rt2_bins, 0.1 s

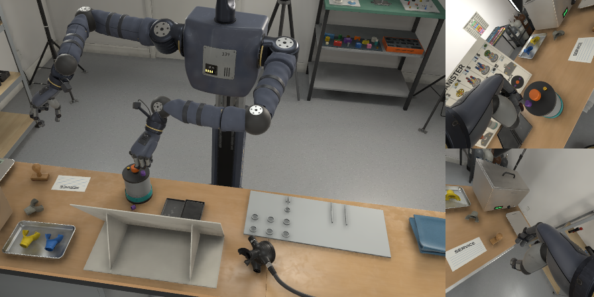R 439 -541 232, 0 0 -100, 64 -77 0, 35, tips 15 22 124, 24 72 126, 7 72 126, -10 40 66, -22 39 59. L 493 -163 161, -1 1 -100, -94 35 1, 0, tips 21 -44 81, 17 -48 125, 6 -43 74, -10 -40 66, -22 -38 60. Base. Camera 1375 335 1112, -73 -18 -66, -26 96 3

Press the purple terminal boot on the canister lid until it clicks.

0 128 128 128 128 128 128 162 128 128 128 128 128 128 128 128 128 128 128 128 128 128 128 128 128 125 128 128 128 255 128 128 128 128 128 128 128 128 128 128 128 128 128 128 128 128 128 128
